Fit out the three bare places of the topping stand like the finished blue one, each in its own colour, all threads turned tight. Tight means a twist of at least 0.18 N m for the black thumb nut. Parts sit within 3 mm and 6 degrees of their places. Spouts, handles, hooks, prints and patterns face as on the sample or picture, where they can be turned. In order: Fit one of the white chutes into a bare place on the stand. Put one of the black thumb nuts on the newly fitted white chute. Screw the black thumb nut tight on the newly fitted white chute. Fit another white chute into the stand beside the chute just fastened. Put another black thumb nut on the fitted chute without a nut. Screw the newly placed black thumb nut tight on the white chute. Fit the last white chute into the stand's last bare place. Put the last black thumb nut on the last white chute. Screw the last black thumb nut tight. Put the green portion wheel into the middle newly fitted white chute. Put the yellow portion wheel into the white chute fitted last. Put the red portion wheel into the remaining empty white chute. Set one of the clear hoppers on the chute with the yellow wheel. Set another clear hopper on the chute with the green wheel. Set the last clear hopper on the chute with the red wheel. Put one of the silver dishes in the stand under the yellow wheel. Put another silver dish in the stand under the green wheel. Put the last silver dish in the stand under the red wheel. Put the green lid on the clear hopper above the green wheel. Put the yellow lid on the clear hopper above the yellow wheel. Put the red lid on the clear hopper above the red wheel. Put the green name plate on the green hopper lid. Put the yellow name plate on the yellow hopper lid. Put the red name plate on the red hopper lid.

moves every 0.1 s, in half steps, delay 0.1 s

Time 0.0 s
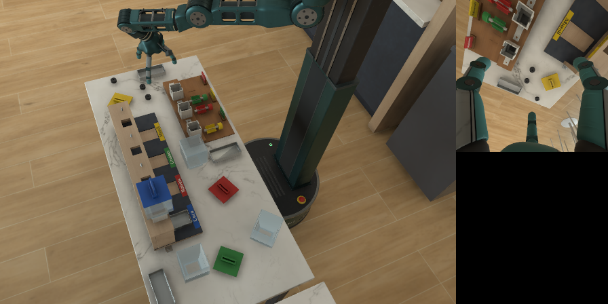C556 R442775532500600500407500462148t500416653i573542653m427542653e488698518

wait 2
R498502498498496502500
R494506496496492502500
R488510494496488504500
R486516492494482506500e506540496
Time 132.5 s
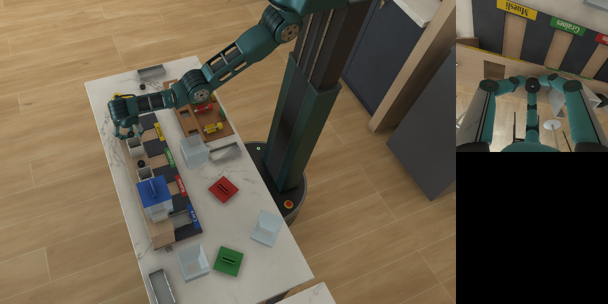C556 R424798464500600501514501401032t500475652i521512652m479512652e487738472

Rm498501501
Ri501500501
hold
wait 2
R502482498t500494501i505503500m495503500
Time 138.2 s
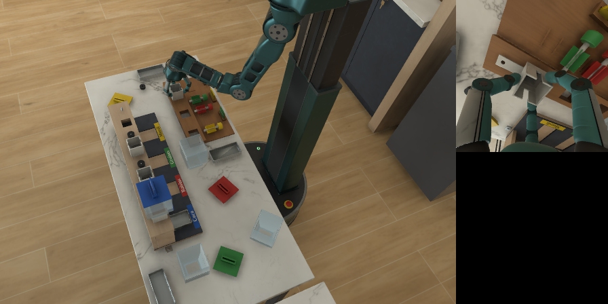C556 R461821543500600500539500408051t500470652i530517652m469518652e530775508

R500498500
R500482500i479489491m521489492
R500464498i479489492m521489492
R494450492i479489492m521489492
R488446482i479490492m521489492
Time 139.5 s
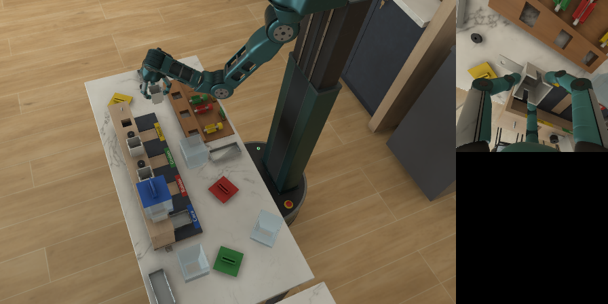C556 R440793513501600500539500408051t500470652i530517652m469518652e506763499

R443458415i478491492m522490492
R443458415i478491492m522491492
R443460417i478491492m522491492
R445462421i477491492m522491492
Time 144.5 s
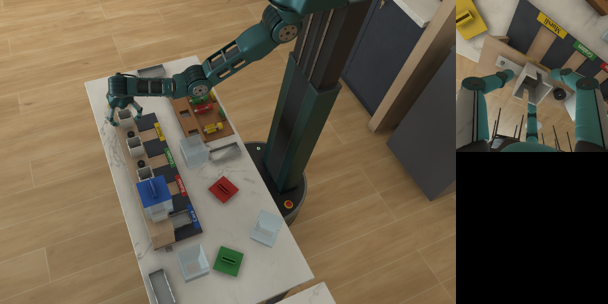C556 R418793481501600499540499408072t500456652i538522653m461523652e487743482

R500466500
R500460500
R502466500
R500480500
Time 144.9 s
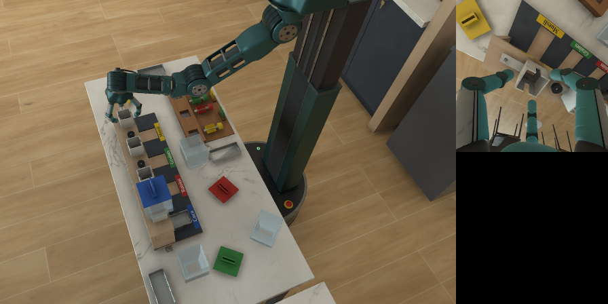C556 R418786481501600499540499408072t500456652i538522653m461523652e486742482

R500494500
hold
hold
R500484506500498500500t500505500i495497500m505497500
R500472516500494500500t500511500i490494500m509495500
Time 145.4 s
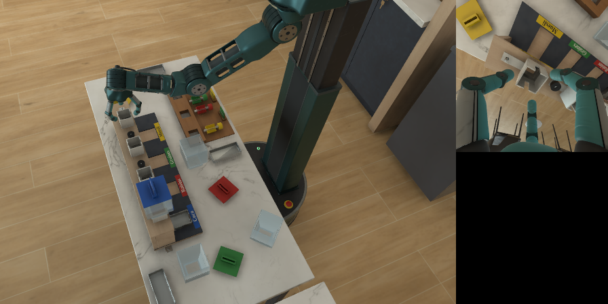C556 R418784481501600499541499409071t500457652i538522653m462522652e486742482

R502476540500490502500t500511500i489494500m510494500
R503496562500488500500t500503500i497499500m503498500
R503516584500484500500t500504499i494496498m506496498
R503530598500482500500t500501500i498499500m501499500
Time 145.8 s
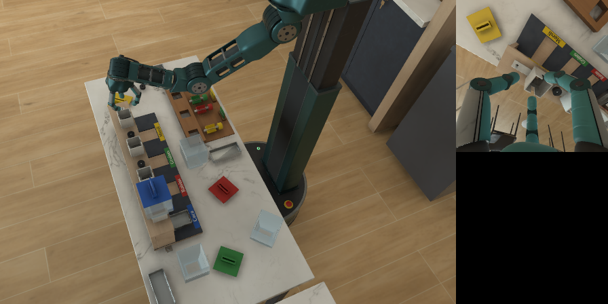C556 R418783496500600500550499414049t500467652i528516652m471517652e488746489

R505540604500482500500t500504500i497498500m503498500
R503546604500480500500t500499501i500500501m499500501
R503550600500480502500t500506499i492495498m508495498
R503550598500480502500t500501500i499500500m501499500
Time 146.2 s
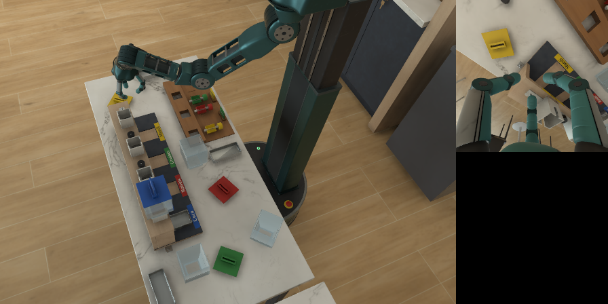C556 R419793518500600499562499422041t500470652i524514652m475515651e492752501

R503550598500480502500t500504499i495497498m504498499
R503550600500482502500t500499501i503502501m498501501
R505552600502482502500t500499501
R505550598502480500500
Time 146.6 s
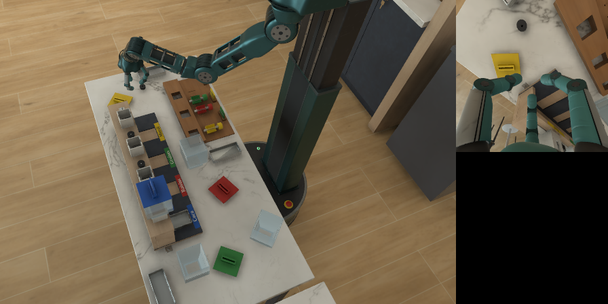C556 R419802536500600499571499430042t500471652i524514652m474515652e496755512

R503548594500482500500
R501544588500484502500
R503536570502486502500
R502522548502490502500
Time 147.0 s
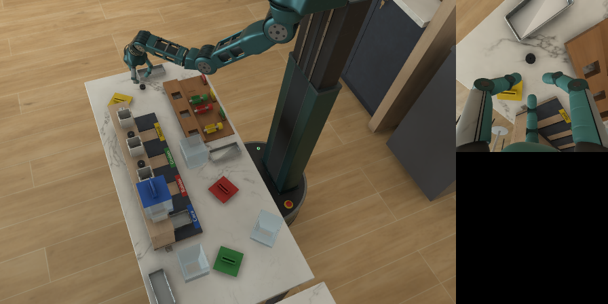C556 R420812556500600500580500440043t500470653i526515652m474515652e496753522

R502510524
hold
hold
hold
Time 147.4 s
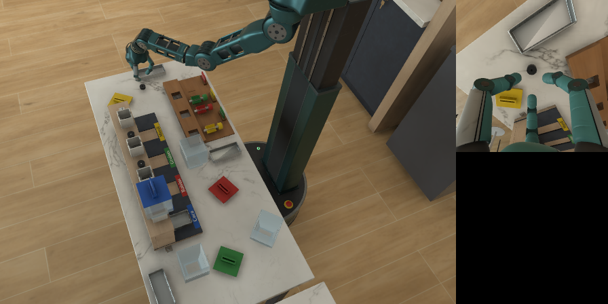C556 R420813558500600500581500441043t500470653i526515652m474515652e496752524

hold
R500502500
R500512500e500510500
R500526500e500526500
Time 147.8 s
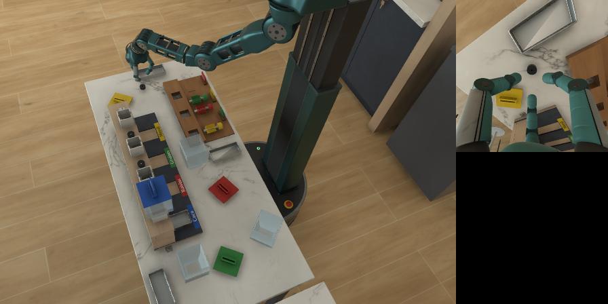C556 R420815558500600500581500441043t500470653i526515652m474515652e496753524

R500540498e500538500
R500542500e500542500
R500536500e500540500
R500518500e500526500
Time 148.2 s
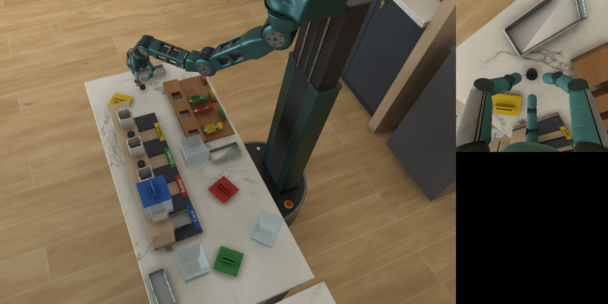C556 R420823558500600500581500441043t500470653i526515652m474515652e496761524

hold
hold
hold
R500502500
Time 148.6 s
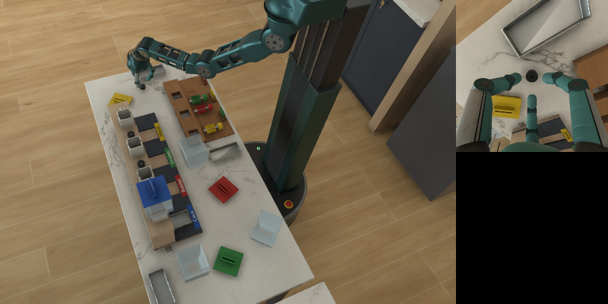C556 R420823558500600500581500441043t500470653i526515652m474515652e496762523

hold
hold
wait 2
R500516498
R500532498500498500500
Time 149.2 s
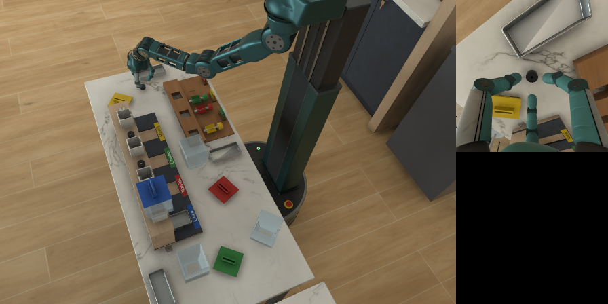C556 R420823558500600500581500441043t500470653i526515652m474515652e496762523

R500538498
R498532500
R500526500
R500520500
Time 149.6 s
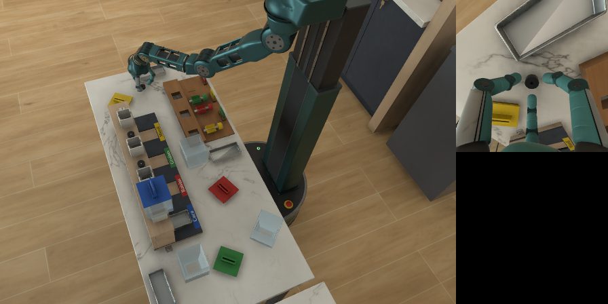C556 R420831557500600500581500442043t500470653i526515652m474515652e495761524

R502512500
R500504500
hold
hold
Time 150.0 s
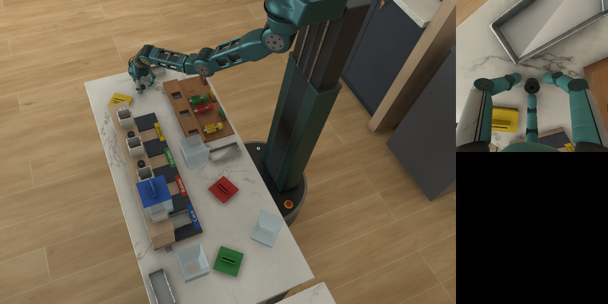C556 R420833557500600500581500442043t500470653i526515652m474515652e495760524

Rt500503500i498499500m502499500
Rt500506500i496498500m504498500
hold
Rt500506500i496498500m504498500
Rt500505500i496498500m504498500
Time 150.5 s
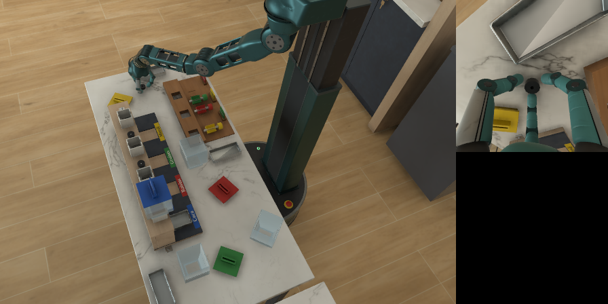C556 R420833557500600500581500442035t500475653i523513652m477513652e495760524

Rt500505500i496498500
Rt500505500i496497500m504498500
Rt500505500i496497500m504498500
Rt500506500i496497500
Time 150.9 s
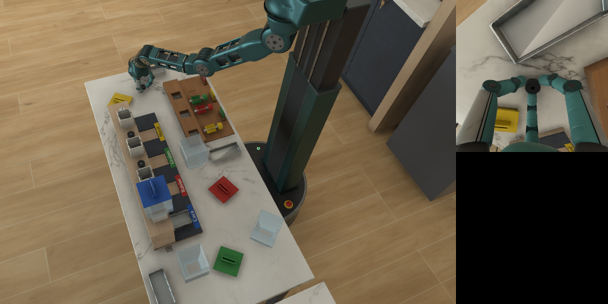C556 R420833557500600500581500442025t500482653i518511653m481511652e495760524

Rt500503499i497498499m502499499
Rt500506496i491495495m508496496
Rt500510494i486492492m513493493
Rt500511494i486492492m513492493
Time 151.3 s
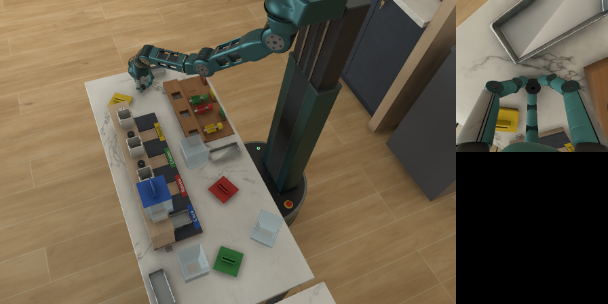C556 R420833557500600500581500442022t500483652i517510652m482510652e495760524

hold
Rm512493494
hold
hold
R500482496500502500500
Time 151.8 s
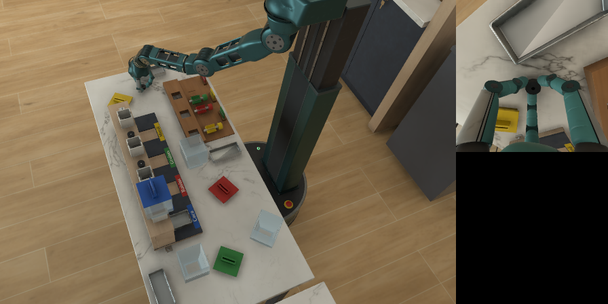C556 R420833557500600500581500441021t500483652i517510652m482510651e495760524

R498462490
R494444470500506500500
R493436448500508498500
R491434430500510498500
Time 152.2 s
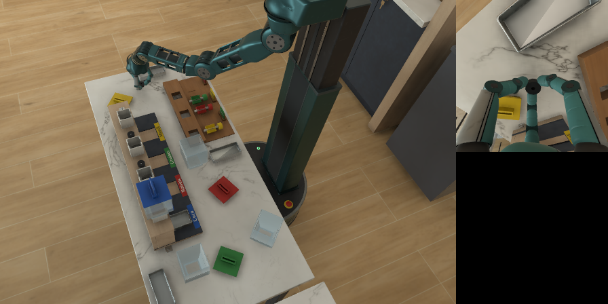C556 R419822551500600500579500438021t500483652i517510652m482510651e496763520

R489436420500510498500
R487438416500510498500
R485438416500510498500
R485438414498512498500
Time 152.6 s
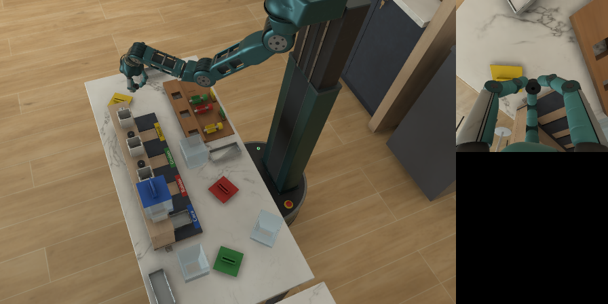C556 R416807532501600500573500432021t500483652i517510652m482510651e494763511

R487440414498512498500
R487440414500510498500
R487444416500510498500
R487450414500510498500
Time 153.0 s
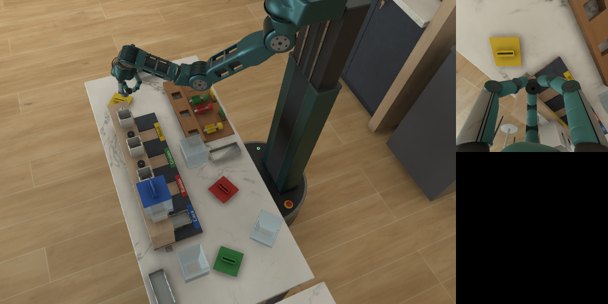C556 R413795513501600500567499426021t500483652i517510652m482510651e488758502

R487458416500510498500
R489468424500508500500
R491480438500506500500
R494498458498504498500
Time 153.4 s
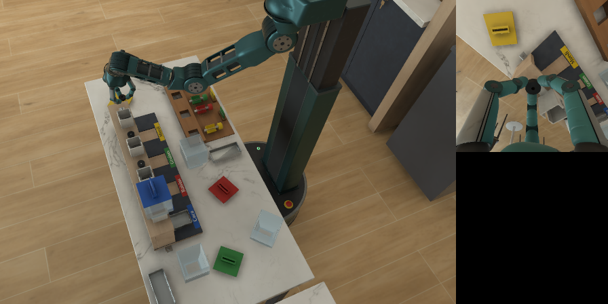C556 R411789498502600500563499422021t500483652i517510652m482510651e484752493

R496512474498504498500
R498518488
R498518496
hold
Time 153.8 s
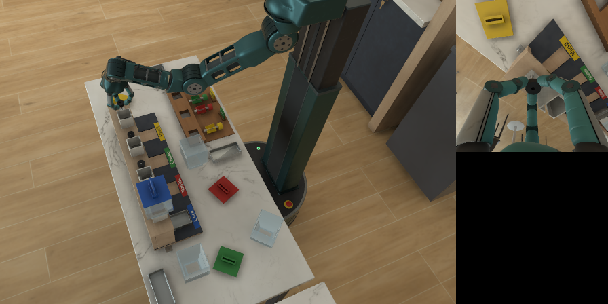C556 R411793496502600499562498422021t500483652i517510652m482510651e484751491

R500504502
hold
hold
R500504500
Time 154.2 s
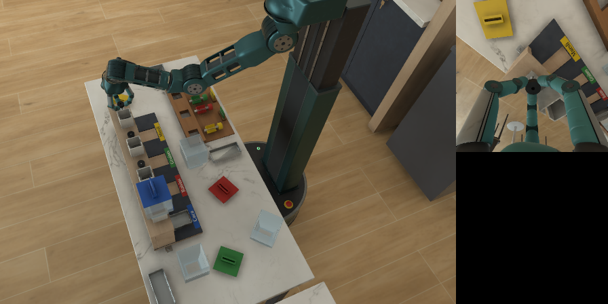C556 R411793496502600499562498422021t500483652i517510652m482510651e484751491

R500510500500498498500
R498508502
R498504502
hold
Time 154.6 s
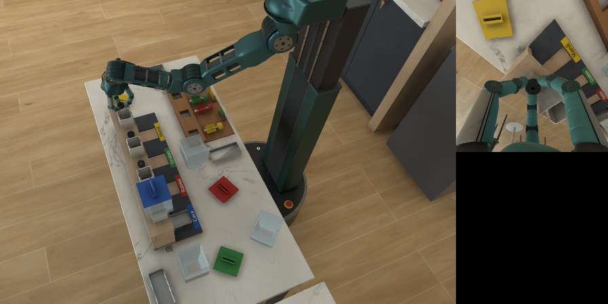C556 R410794496503600499563497422021t500483652i517510652m482510651e484751492

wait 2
R500500498
R500504498
R500506498t500509496i486492492m513494494
R502510500m513494494
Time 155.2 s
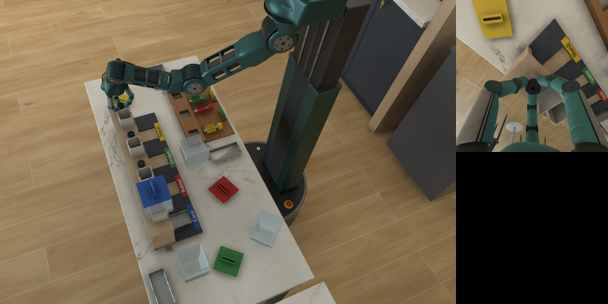C556 R411795496503600499563497422021t500483652i517510652m482510651e484751492

R500514500m513494494
R500516500m513494495
Ri486493493m513494495
Rm512495495
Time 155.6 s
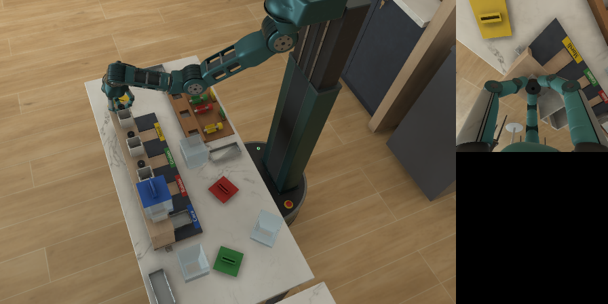C556 R411798496503600499563498422021t500483652i517510652m482510652e484752492

Ri485492492m512495494
Ri485492493m512495494
R500504500500502498500i485492493m512495494
R500502500500512498500i486492493m512495495
R502502500500526500500m512495495
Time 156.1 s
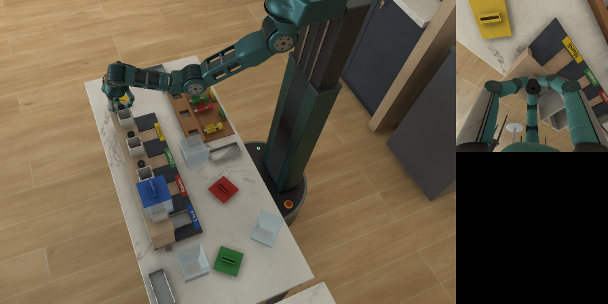C556 R411798496504600499560497420021t500483652i517510652m482510651e484751491

R502504500500538500500m512495495
R502502500500542500500i485492492m512495494
R500502500500540498500i485492492m512495494
R500502500500536498500i485492492m513495494
